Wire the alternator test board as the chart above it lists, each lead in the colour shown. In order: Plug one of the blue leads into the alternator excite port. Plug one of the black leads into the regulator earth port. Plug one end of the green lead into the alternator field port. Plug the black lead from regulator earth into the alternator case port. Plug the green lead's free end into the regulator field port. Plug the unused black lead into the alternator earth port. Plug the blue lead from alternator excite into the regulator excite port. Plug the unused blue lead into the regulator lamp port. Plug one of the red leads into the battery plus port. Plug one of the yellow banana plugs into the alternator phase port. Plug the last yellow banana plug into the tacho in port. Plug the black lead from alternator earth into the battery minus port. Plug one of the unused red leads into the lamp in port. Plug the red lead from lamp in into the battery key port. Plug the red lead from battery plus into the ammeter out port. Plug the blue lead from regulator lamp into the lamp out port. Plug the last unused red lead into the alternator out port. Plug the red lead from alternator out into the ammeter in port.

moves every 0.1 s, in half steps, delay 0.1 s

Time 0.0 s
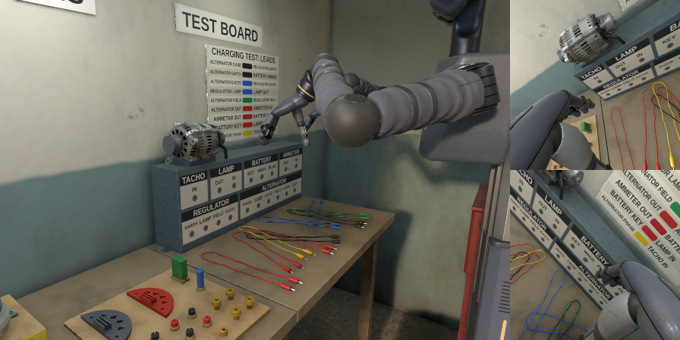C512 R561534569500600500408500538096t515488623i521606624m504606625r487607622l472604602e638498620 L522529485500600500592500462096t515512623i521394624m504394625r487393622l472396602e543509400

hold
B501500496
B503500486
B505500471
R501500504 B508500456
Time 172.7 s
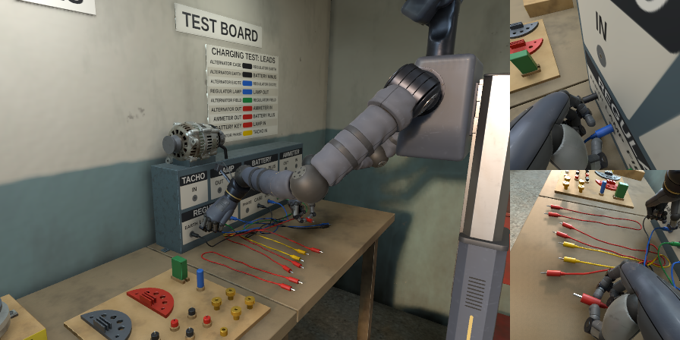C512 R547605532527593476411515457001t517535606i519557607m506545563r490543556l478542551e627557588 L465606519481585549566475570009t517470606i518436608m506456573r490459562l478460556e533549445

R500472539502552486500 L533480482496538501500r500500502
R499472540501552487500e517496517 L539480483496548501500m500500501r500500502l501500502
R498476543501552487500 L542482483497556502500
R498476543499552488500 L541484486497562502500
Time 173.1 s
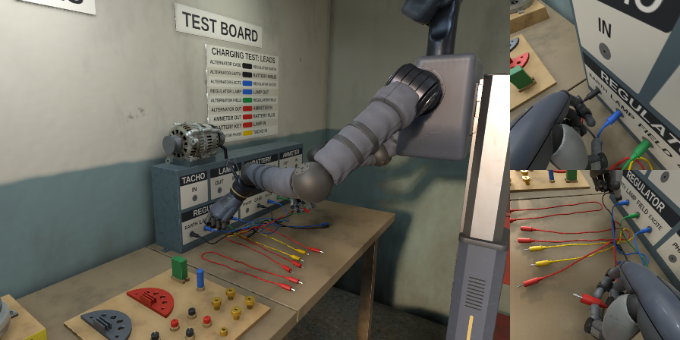C512 R546600540525591467403524494001t517535606i519557607m506545563r490543556l478542551e631557591 L473602515497587550586477545009t517470607i518436608m506456574r490459565l479460559e533544430

R501478543499552488500 L544488486495564503500r500501501l500501501
R499480544498552487500 L544488489496562505500
R498480543496552488500 L546492490498562504500
R498480543495552489500 L545494491498564504500
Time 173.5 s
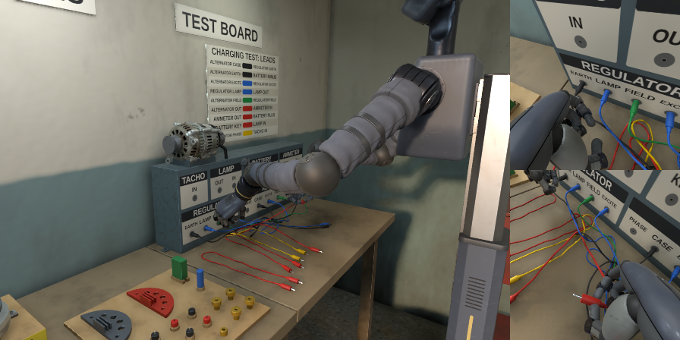C512 R546595549518588456411533530001t517535606i519557607m506545563r490543556l478542551e634557592 L484600512516588544598481502009t517470607i518436608m506456574r490460566l478461560e533536419

R498482546495554489500 L546496492498564504500e491456470
R496484544493552490500 L547496494499562506500
R496484544491552491500 L547498494499562506500
R496484544491552491500 L547500494499564506500
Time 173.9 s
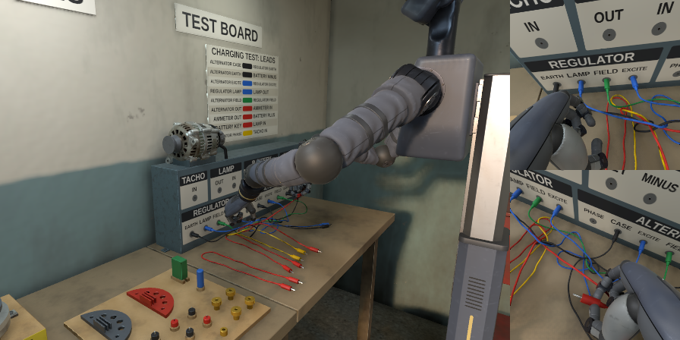C512 R544591558505585447431541560001t517535606i519557607m506545563r490543556l478542551e635559592 L494599510531590531589484457009t517470607i518436608m506456574r490460566l478461560e532528413

R496486544491552491500 L547500494500564507500
R495486545490552492500 L547502494502564506500
R494486543489552495500e499500498 L548504496502564506500
R491488543489552495500 L549506497502564506500
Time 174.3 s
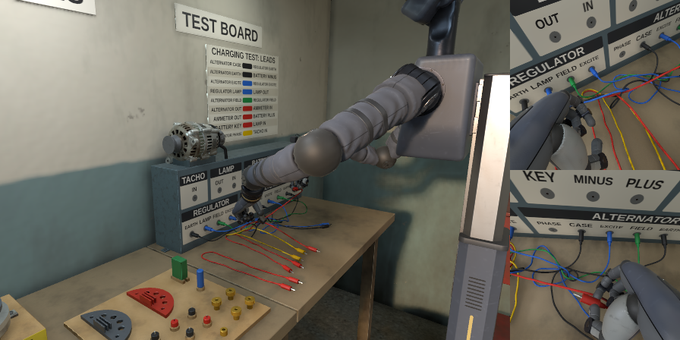C512 R543588568487581442461549578001t517536606i519557608m506545563r490543556l478542551e636559591 L505600508538591516561488421009t517470607i518436608m506456574r490460566l478461560e531525413

R492488545489552495500 L550508499503564505500
R491490543489552498500 L549510500503564505500
R488490542490552500500 L549510497503564505500
R485490542488552501500 L549512497504564502500
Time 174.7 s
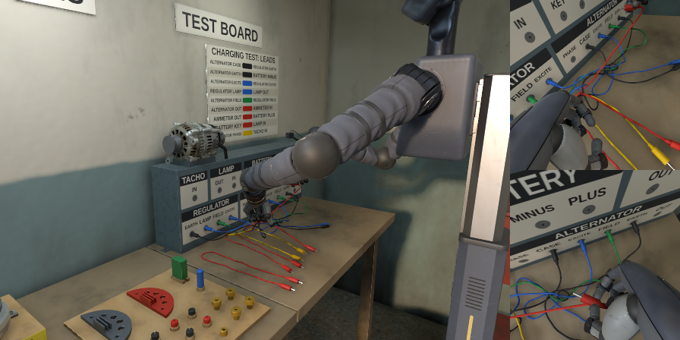C512 R540586577466576445493557582001t518535606i519557608m506545563r490543556l478542551e634560588 L515602507538593500519492402009t517470607i518436608m506456574r490460566l478461560e530528416

R485490542488552501500 L548516496504562502500
R483492541490552502500e488494501 L547516497505562504500
R480494538488552504500e488488511 L547518497505564504500
R480494538489550505500e488486514 L545520498506562501500
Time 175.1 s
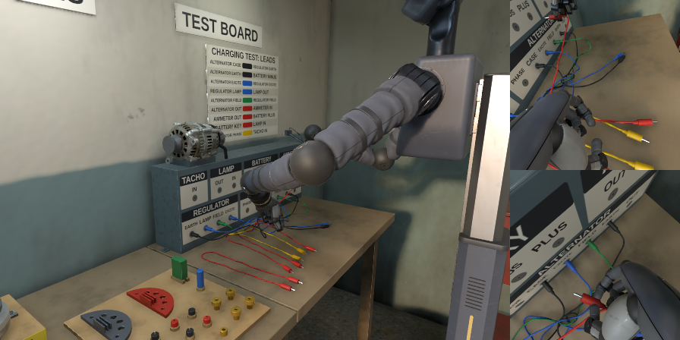C512 R535584586445571455523564573001t518535606i519557608m506545563r490543556l478542551e632559588 L525605506532594487473496404009t517470607i518436608m506456574r490460566l478461560e529533422

R480496534491544504500e488486511 L539522497504558499500
R479496529493538505500e485490503 L534524496504554499500
R480498521495530503500 L529524497504548499500
R483498517495524503500 L522520497504538499500
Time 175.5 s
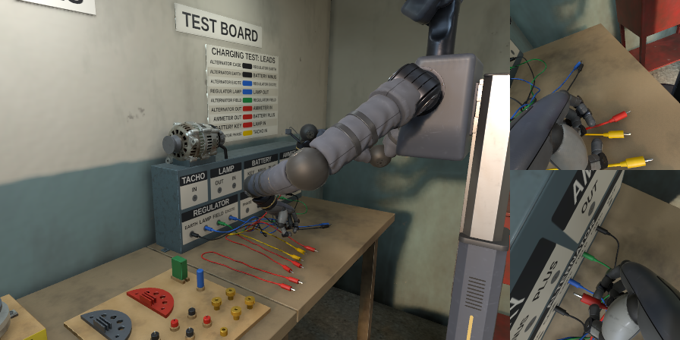C512 R530583593432567469540569560001t518535606i519557608m506545563r490543556l478542551e629557588 L532610505526594478437499422009t517470607i518436608m506456574r490460566l478461560e529538430

R486496515498516504500 L515516497503526500500
R490498510500510503500 L509514496501516502500
R492500506 L506510498500508500500
R496500505500502500500 L504508499
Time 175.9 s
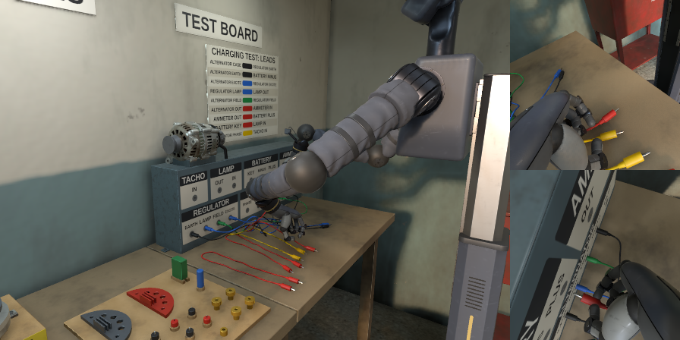C512 R527583595429565474544571556001t518535606i519557608m506545563r490543556l478542551e626557587 L535613504522595476427500432009t517470607i518436608m506456574r490460566l478461560e529540433

hold
L502500499500500500500
hold
hold
R500500503 L500500500500496500500t500502500i499498500
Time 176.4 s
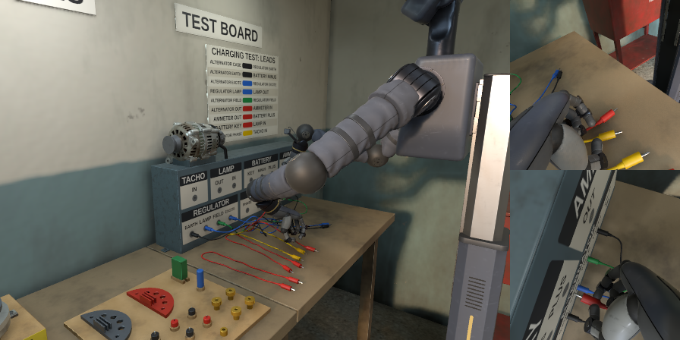C512 R527583596428565474544570555001t518535606i519557608m506545563r490543556l478542551e626557587 L535614504522595476427500432009t517470607i518436608m506456574r490460566l478461560e529540433

R496500505499500498500 L500500500501492502500
R495498506 L500498500501488502500
R495498506 L499496498501484502500
R493498505 L500494500501480502500
